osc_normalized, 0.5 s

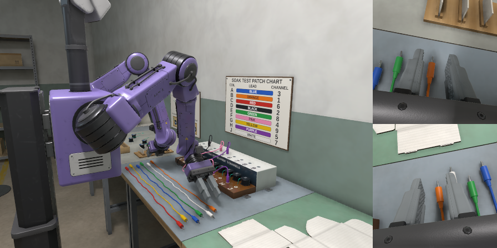R 414 -212 56, 2 -80 -59, -100 -3 0, 32. L 395 314 57, -3 80 -59, 100 4 1, 32. Base. Camera -32 -890 462, 45 87 -20, 89 -46 -1

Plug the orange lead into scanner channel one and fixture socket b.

[0.000, -0.002, -0.014, -0.009, 0.002, -0.006, 0.32, 0.001, 0.000, -0.013, 0.014, -0.001, -0.006, 0.32, 0.000, 0.000, 0.000]
